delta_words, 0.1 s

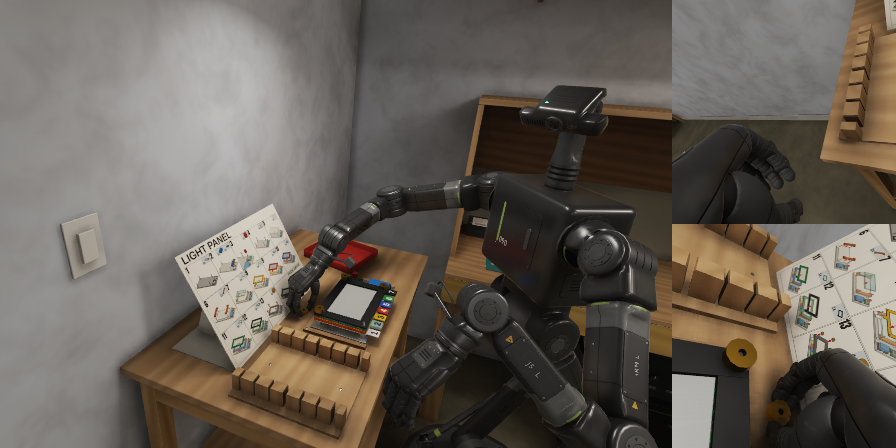R -54 648 928, 0 100 0, -79 0 -62, 17, tips 15 32 124, 24 65 125, 6 64 125, -10 40 64, -21 40 57. L 153 532 490, 0 100 0, 93 0 37, 18, tips 15 -30 125, 21 -63 125, 4 -64 126, -13 -64 121, -27 -65 109. Base. Camera 656, 2 37 93, 100 -6 0

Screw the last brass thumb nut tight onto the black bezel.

R right 0 close 16t501516495i498490497m499490496r500500497l501500498 L right 0 open 1t500500500m500501500l500500500 B500500500
